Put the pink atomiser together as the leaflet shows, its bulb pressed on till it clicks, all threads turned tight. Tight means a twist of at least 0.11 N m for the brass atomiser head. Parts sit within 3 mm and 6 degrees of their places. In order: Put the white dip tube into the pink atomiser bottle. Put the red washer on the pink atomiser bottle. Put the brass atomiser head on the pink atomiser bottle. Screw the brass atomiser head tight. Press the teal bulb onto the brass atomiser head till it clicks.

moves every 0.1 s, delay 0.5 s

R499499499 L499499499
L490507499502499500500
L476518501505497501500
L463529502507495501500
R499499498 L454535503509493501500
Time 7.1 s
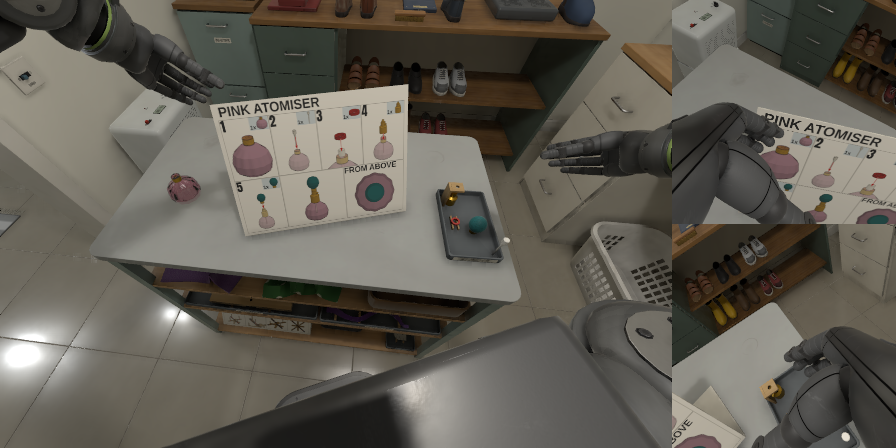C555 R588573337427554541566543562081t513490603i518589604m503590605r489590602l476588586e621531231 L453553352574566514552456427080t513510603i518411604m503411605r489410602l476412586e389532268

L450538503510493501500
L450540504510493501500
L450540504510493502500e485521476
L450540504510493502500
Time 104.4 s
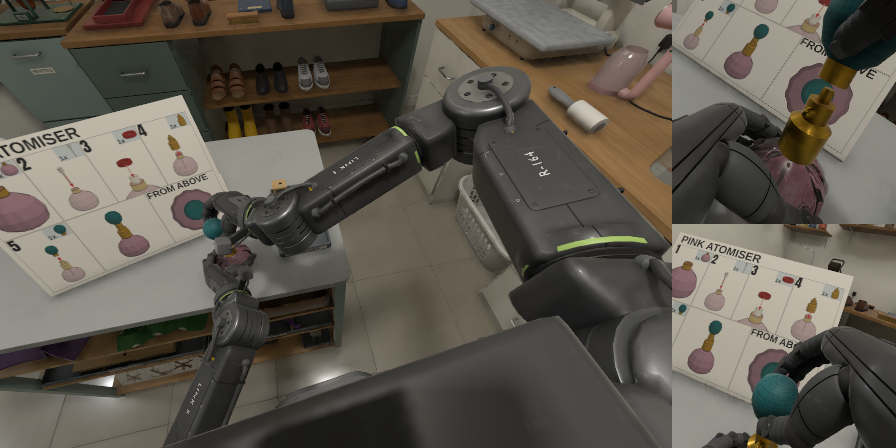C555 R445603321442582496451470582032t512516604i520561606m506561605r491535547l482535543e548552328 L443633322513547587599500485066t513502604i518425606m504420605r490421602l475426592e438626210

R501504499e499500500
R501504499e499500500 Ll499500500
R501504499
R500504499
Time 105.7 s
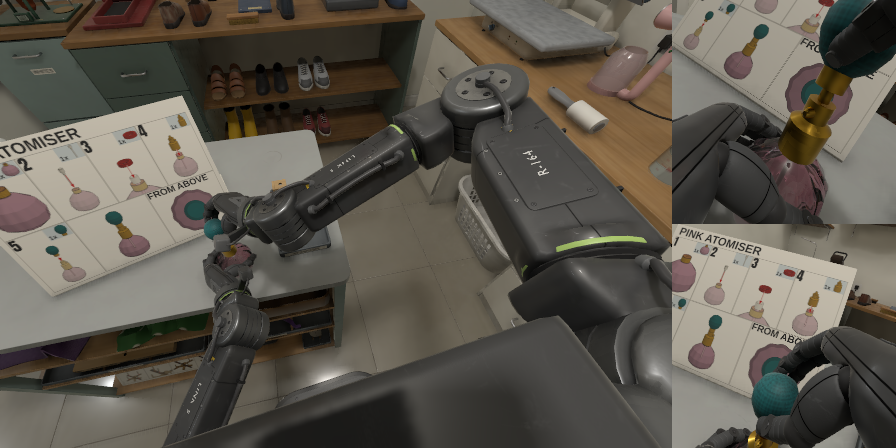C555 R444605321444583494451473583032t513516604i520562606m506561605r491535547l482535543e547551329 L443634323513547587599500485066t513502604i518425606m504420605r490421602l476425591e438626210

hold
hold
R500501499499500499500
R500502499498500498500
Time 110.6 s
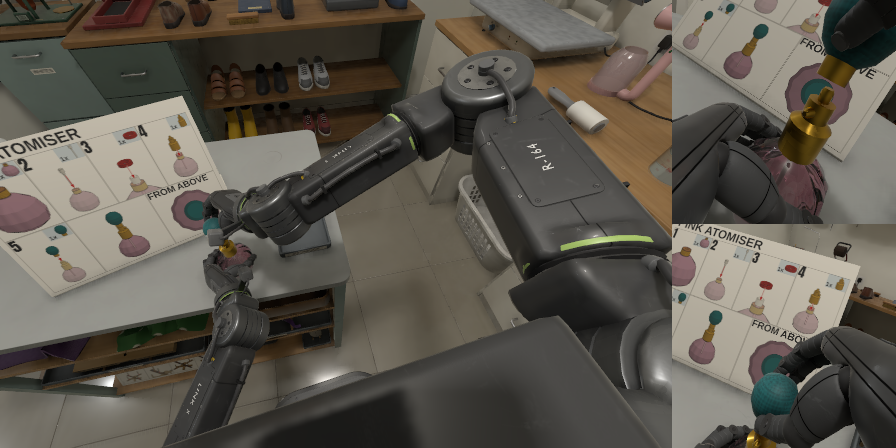C555 R444604321448585491450478583032t514516604i520562605m505560606r491536547l482535543e546547328 L444634322514547587599500484066t513502604i518425606m504420605r490421602l477425591e437626210

L499499500500525500500
L500499500500525500500e448470510
L500499500500524500500
L499499500500522500500
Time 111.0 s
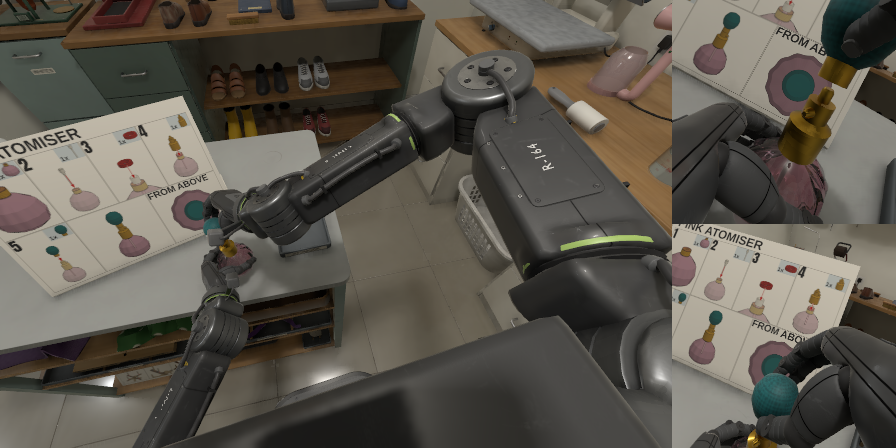C555 R444604321448585492450478583032t513516604i520561605m505561606r491536547l482535543e546547328 L444634323533547582593500462066t513502604i518425606m504420605r490421602l477425591e425622208

L499499499500518500500
L499499499500512500500
hold
hold
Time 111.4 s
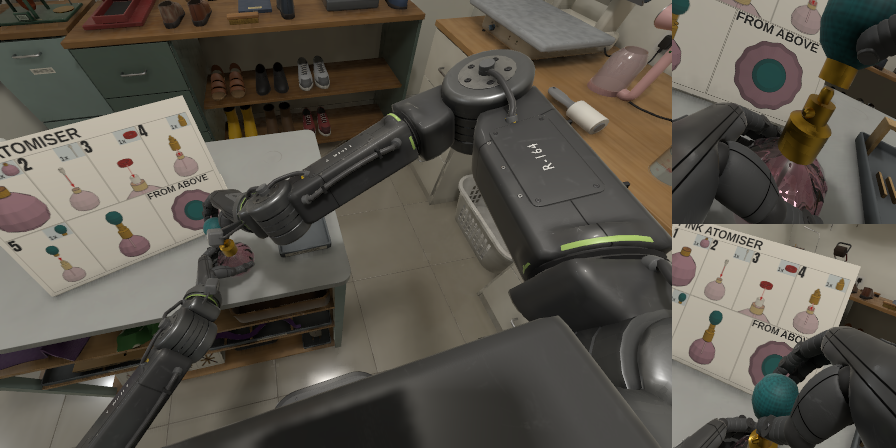C555 R444604321448585492450478583032t512516604i520561605m505561606r491536547l482535543e547547328 L445634323556547568577500437066t513502604i518425606m504420605r490421602l477425591e407614210

hold
hold
R501499499504500502500
R501500499509500504500
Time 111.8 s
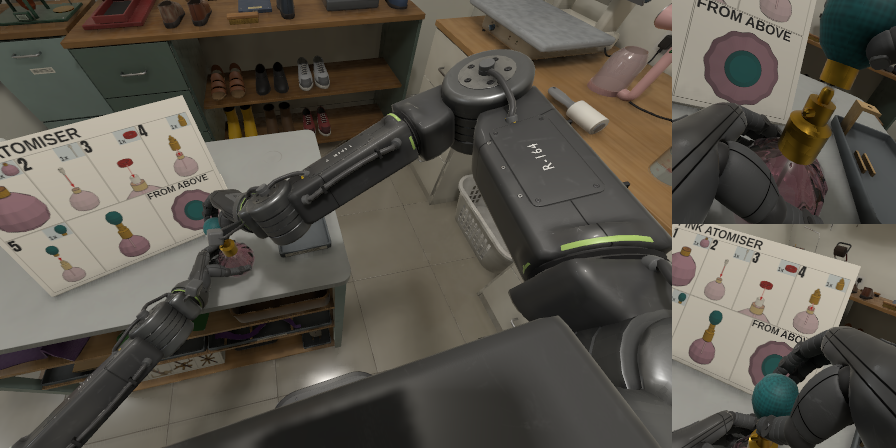C555 R444604321448585492450478583032t512516604i520561605m505561606r491536547l482535543e547547328 L445634322569547555562500421066t513502604i518425606m504420605r490421602l477425591e396605214

R502501498511500505500e499512501
R502501498512500506500
R501501498
R501501499
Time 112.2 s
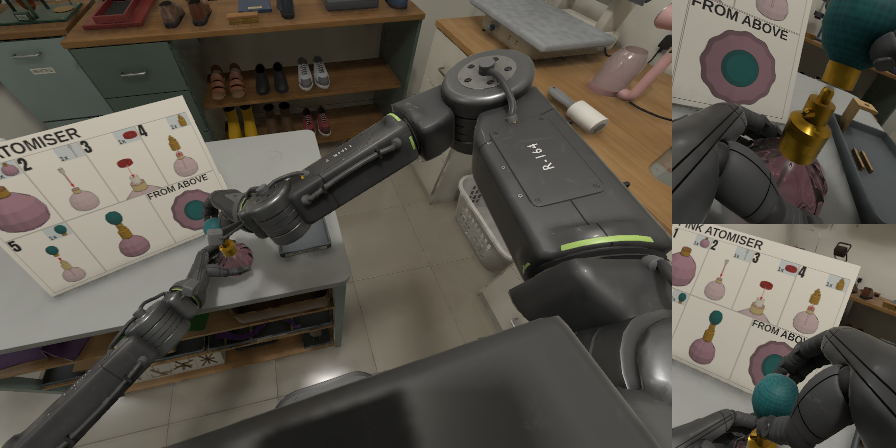C555 R444604321448585492450477583032t512516604i520561605m505561606r491536547l482535543e547547328 L445634322570547553560500420066t513502604i518425606m504420605r490421602l477425591e394604214

R501501500
R501502499
R501502499
R501503499
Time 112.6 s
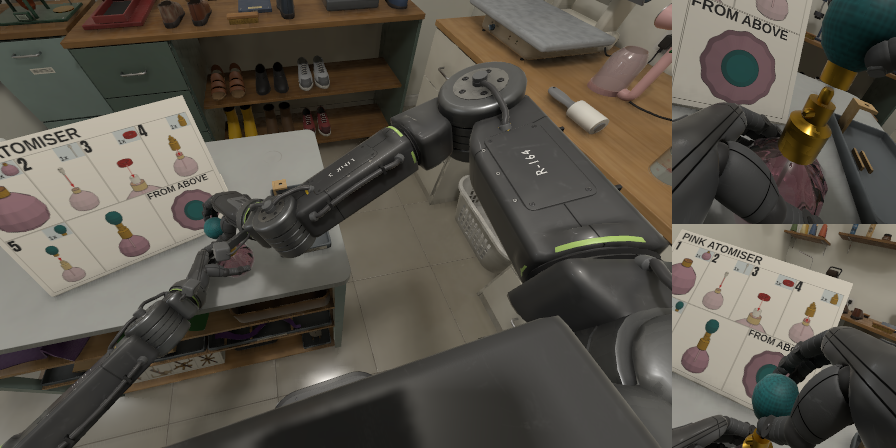C555 R445604321443582502451464580032t512516604i520561605m505561606r491536547l482535543e547551328 L445634322570547553560500420066t513502604i518425606m504420605r490421602l477425591e394604214

R501503499
R501503499
hold
hold
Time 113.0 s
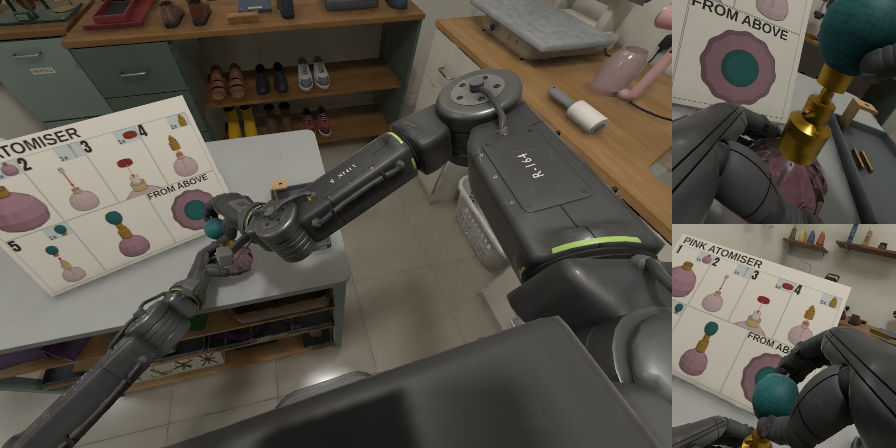C555 R444605321442582504452462579032t512516604i520561605m505561606r491536547l482535543e547552328 L445634322570547553560500420066t513502604i518425606m504420605r490421602l477425591e394604214

hold
R501500499
hold
R501501500
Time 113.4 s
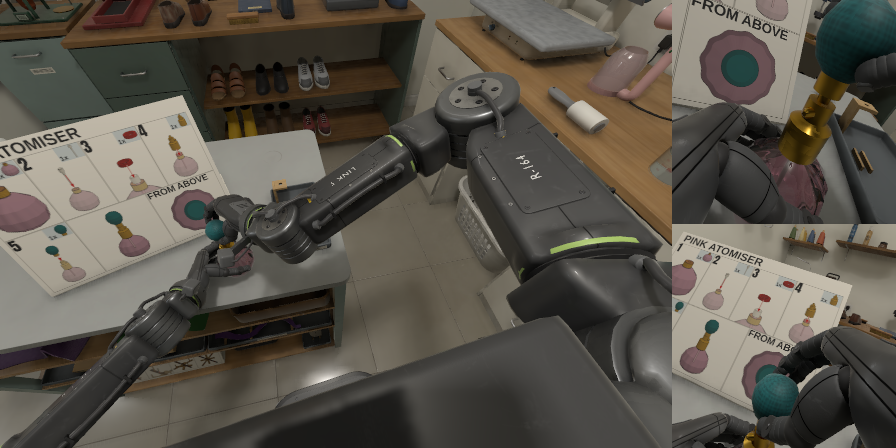C555 R444606321442582504452462579032t512516604i520561605m505560606r491536547l482535543e547553328 L445634322570547553560500420066t513502604i518425606m504420605r490421602l477425591e394604214

R501503500501500500500 Lt499476500i500512500m499507500r502504500
R501505500
R501507499
R501507499
R500509500
R500509500t501536486m500481492
R500510500
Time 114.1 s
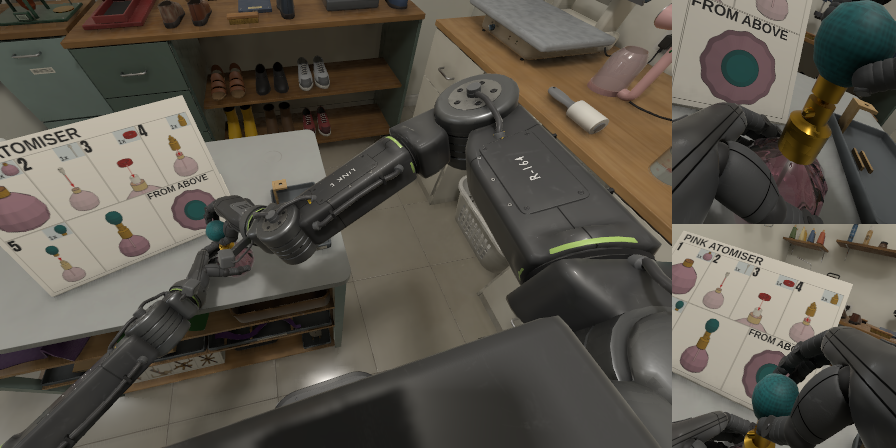C555 R445606321443582504451462579032t512516604i520561605m505560606r491536547l482535543e547554328 L445634322570547553560500420066t513502604i518425606m504420605r490421602l477425591e394604214

Rt503536486i497479494
R500509500
hold
R499509500
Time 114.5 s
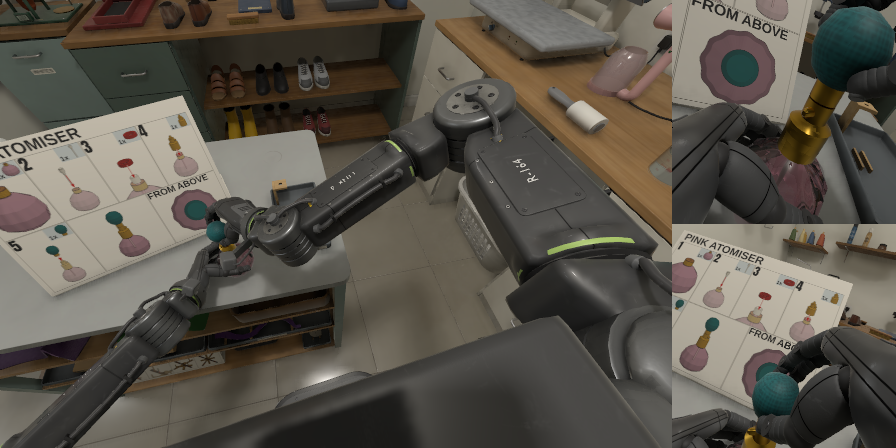C555 R444607321442581504452461579032t513517604i520562605m505561606r491536547l482535543e547556329 L445634322570547553560500420066t513501604i518425606m503420605r490421602l477425591e394604215

Li499513500m501508500r501505500
hold
hold
R499504500e496498500
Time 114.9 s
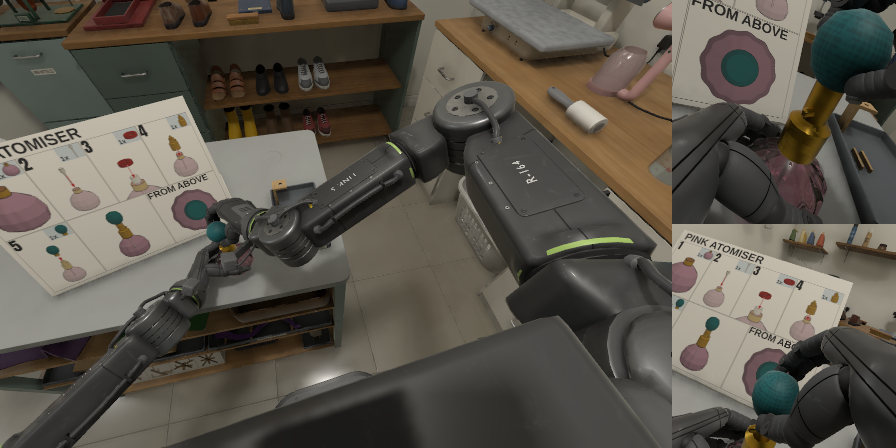C554 R444608322442581504452461578032t514517604i521563605m506561606r491536547l482535543e547556329 L445634323570547553560500420066t513501604i518425606m503420605r490421602l477425591e394604215

R499499500
R499497500
R499496500
R500497499
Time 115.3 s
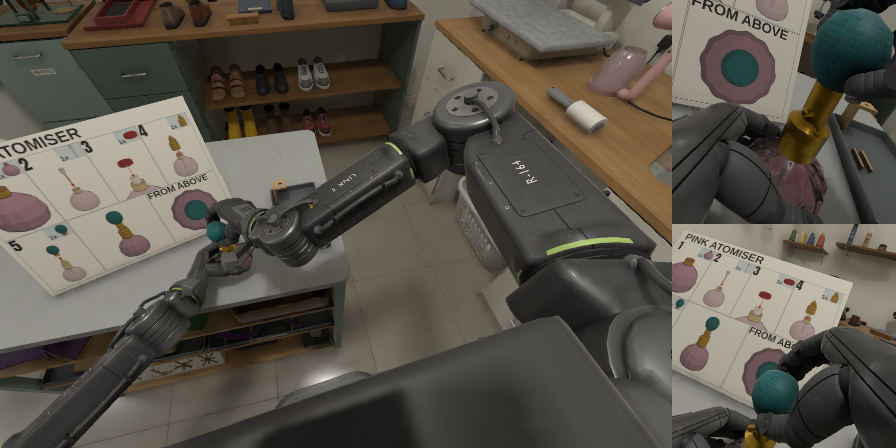C554 R444608322442581504452461578032t515518604i521563605m506561605r491536547l482535543e547556329 L445634323570547553560500420066t513501604i518425606m503420606r490421602l477425591e394604215

hold
Rt504538484
hold
hold
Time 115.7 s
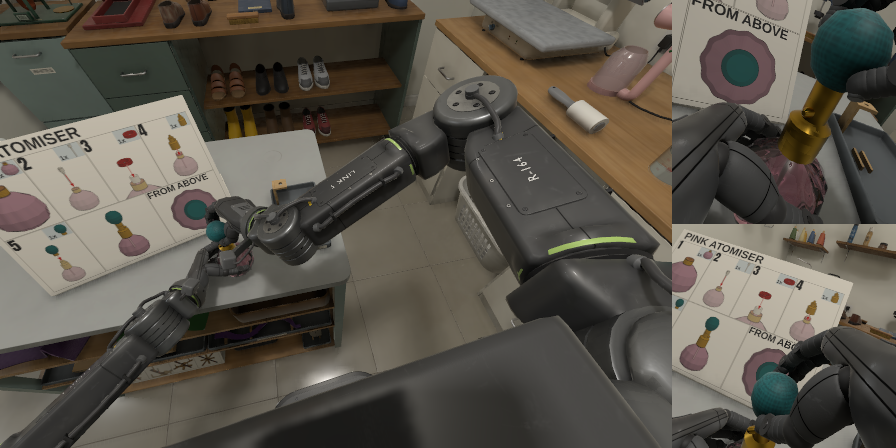C555 R444607322442582504451462579032t514517604i520562605m506561605r491536547l482535543e547555328 L445633322570547553560500420066t513501604i518425606m503420606r490421602l477425591e394604215

R501499499t501520495i499490498m499490497 L501500499t500488501i500506500m500504500r500503500
Rt499500500i500499500m500499500 Lt501500500i500501500m500501500r500501500
R502499499t500499500i500501500m500501500 Lt500501500i500499500m500499500r500499500l500499500
Rt500499500i500502500m501502500 Lt500501500i500498500m500498500r500498500l500498500
R503498499t500499500i500503500m500502500 Lt500501500i500498500m500498500r500497500l500498500
R504495499t500499500i500503500m500503500 L500499498t500502500i500497500m500497500r500497500l500497499
R507491499t500493500i500508500m500508500r500500502l500499503 L496496495t499508499i499493500m500493500r500493500l500492496
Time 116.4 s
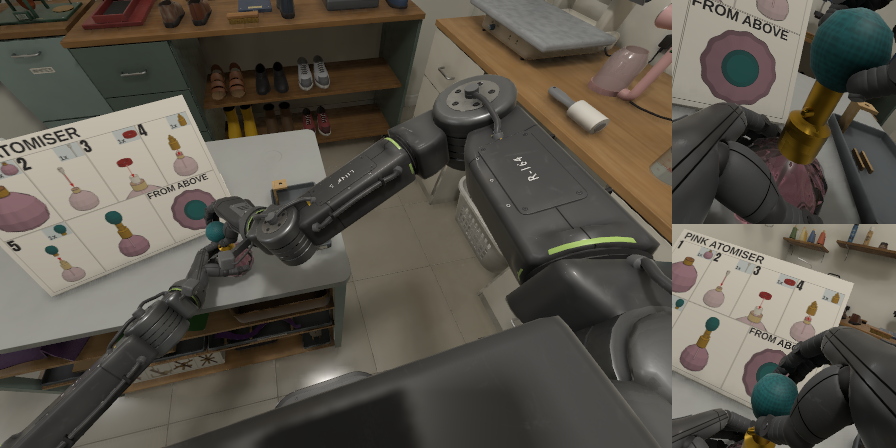C555 R444607321443582504451462579033t513515604i520562605m505561606r491536547l482535543e546554328 L445633322570547553560500420067t513502604i518425606m503420606r490421602l477425591e394604214

R511486499t500490500i500512500m500515499r500499503 L490492491i499492500l500490495
R516478498t500486500i500516500m500516499r500497504l501498505 L482487485t499505499i499492499r500494500l500491495
R522470497i500510500r500498505l500500503e521475499 L475483480t500501500i500495499l500494497e480471482
R526464497m500505500r500500503l500500503e526469498 L470480476r500498500e477463478
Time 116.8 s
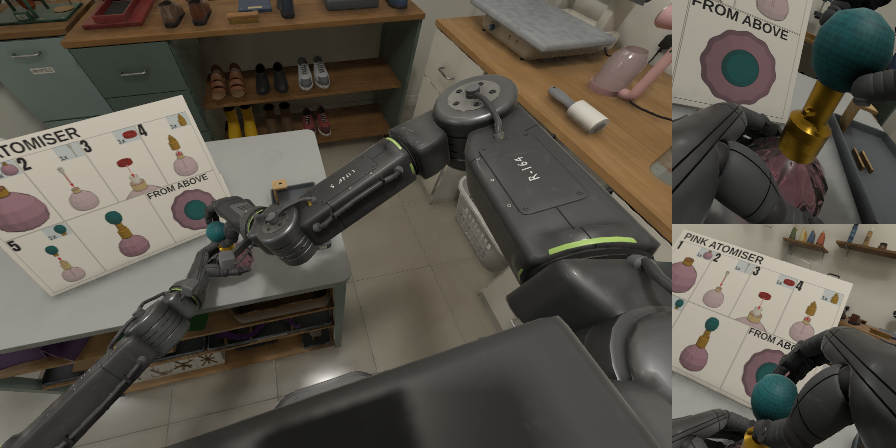C555 R445606321443582504452462579039t513513604i520564606m505563606r491536547l482535543e547554328 L445634322570547553560500420071t514504604i518422606m503417606r490418602l476423591e394604214

R528461497m500501500r500500503l500500502e530467495 L468477474e478459476
R528461497t499500500e532469493 L468477474e481458475
R526464498r500500502e530472492 L472479477e485461477
R518475498l501500501 L482485484e491473485
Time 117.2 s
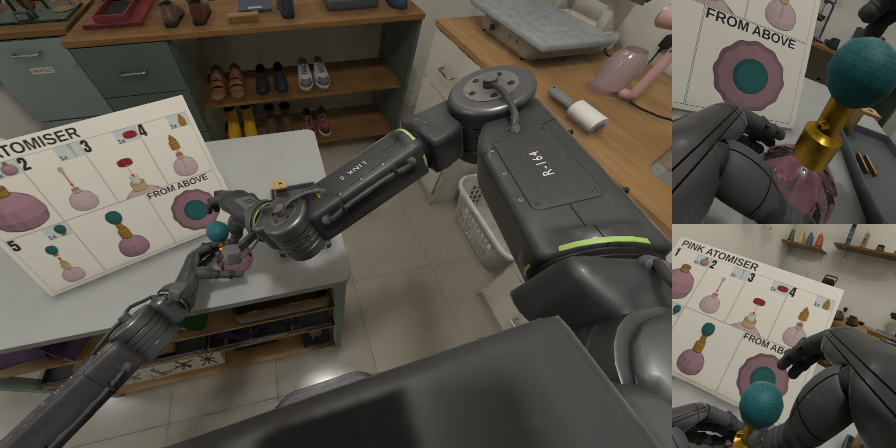C555 R449601321442582504452462579064t513502605i520579606m505578605r491534551l482533546e550551328 L440631319570547553560500420080t513511603i517413605m503411606r490411602l477415587e392601211

R510487499r500500501 Le496487493
hold
hold
R501500499
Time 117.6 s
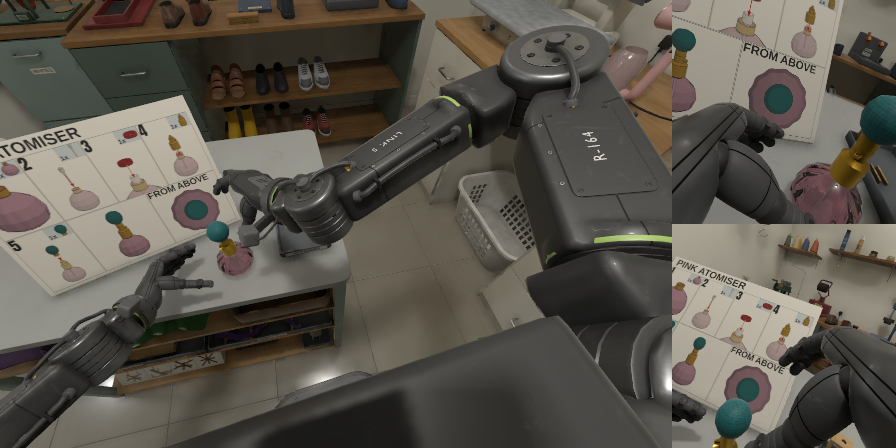C555 R458588320442582504452462579071t513498604i520581606m505581605r491534554l482533549e560541327 L429623310570547553560500420080t513511603i518412604m503411606r490410602l477413586e384588203

hold
hold
hold
R502500499
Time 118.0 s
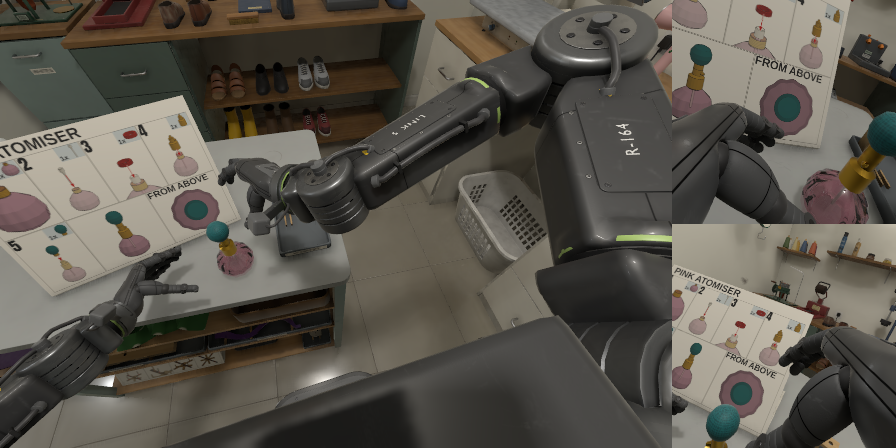C555 R461584320443582504452462579070t512498604i520581606m505581605r491534555l482533550e565536326 L426621308570547553560500420080t513511603i518412604m503411606r490410602l477413586e382581199

hold
L502500499
R502499499
hold
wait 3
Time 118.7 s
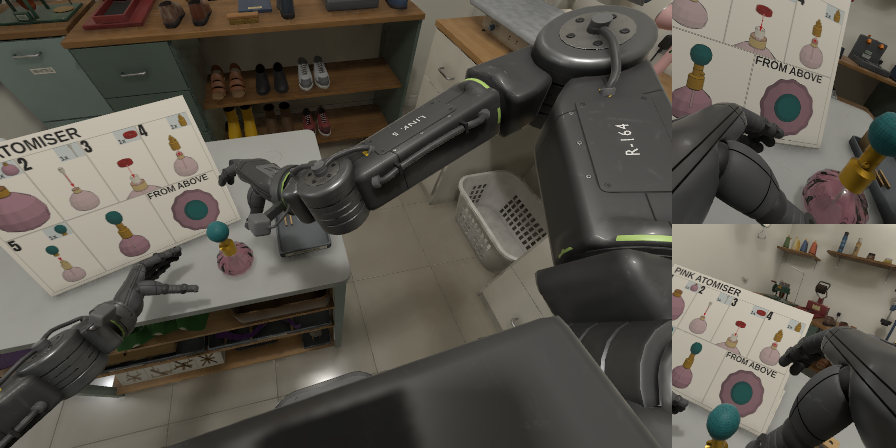C555 R461584320443582504452462579070t512498604i520581606m505581605r491534555l482533550e566536326 L426621308570547553560500420080t513511603i518412604m503411606r490410602l477413586e382581199

hold
hold
hold
hold
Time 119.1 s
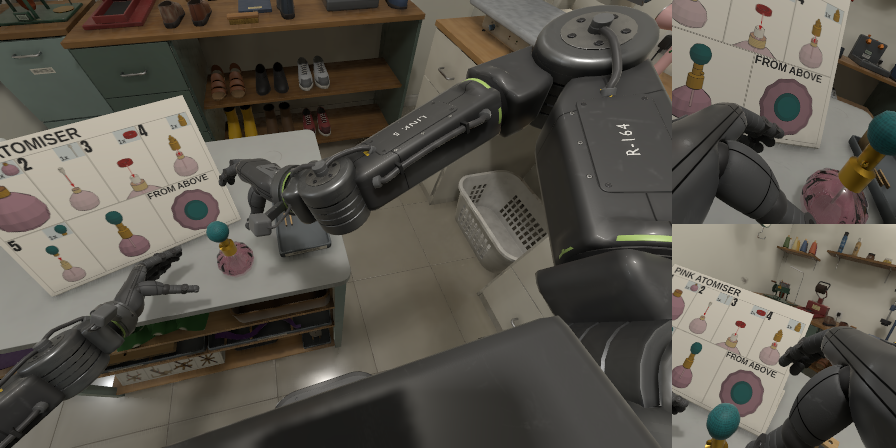C555 R461584320443582504452462579070t512498604i520581606m505581605r491534555l482533550e566536325 L426621308570547553560500420080t513511603i518412604m503411606r490410602l477413586e382581199

hold
hold
hold
hold
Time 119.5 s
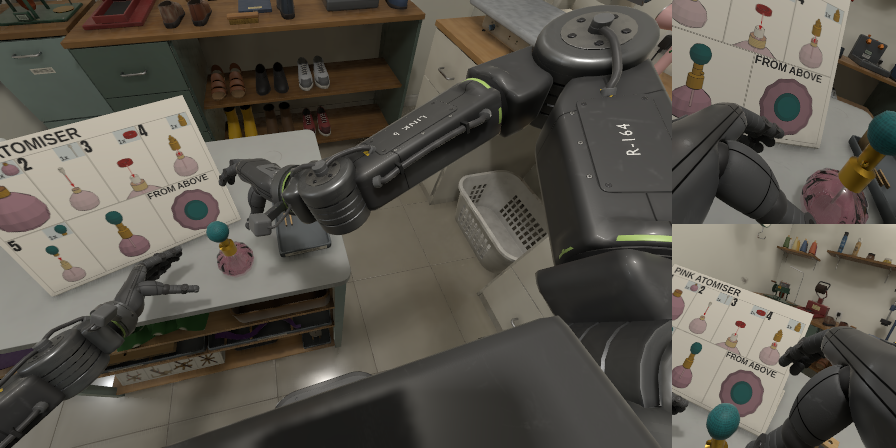C555 R461584320443582504452462579070t512498604i520581606m505581605r491534555l482533550e566536325 L426621308570547553560500420080t513511603i518412604m503411606r490410602l477413586e382581199

hold
hold
hold
hold
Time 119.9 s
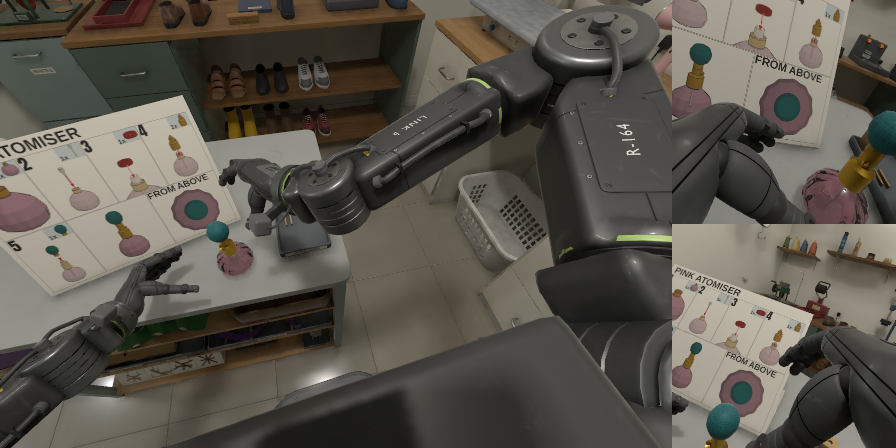C555 R461584320443582504452462579070t512498604i520581606m505581605r491534555l482533550e566536325 L426621308570547553560500420080t513511603i518412604m503411606r490410602l477413586e382581199

done
